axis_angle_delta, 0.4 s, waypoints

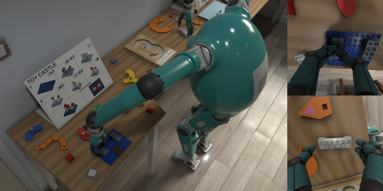R 400 -349 42, -1 0 -100, -92 39 1, 105, tips 0 -61 146, 12 61 147, -12 61 147. L 241 681 41, 0 0 -100, -2 -100 0, 0, tips 0 6 143, 12 -4 144, -12 -4 144. Base. Camera -289 1073 1195, 38 -52 -77, -80 -59 1

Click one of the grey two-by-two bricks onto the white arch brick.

right position: 0.1 0.0 -2.2; rotation: 0.22 -0.91 -0.35 0.1; gripper: 10.0; thumb: 0.0 0.4 0.0; index: 0.0 -0.4 0.0; middle: 0.0 -0.3 0.0
left position: 1.3 -3.9 4.1; rotation: 0.01 0.00 -1.00 6.2; gripper: 3.5; thumb: 0.0 2.4 0.3; index: 0.0 -2.3 0.3; middle: 0.0 -2.3 0.3
base: 0.0 0.0 0.0
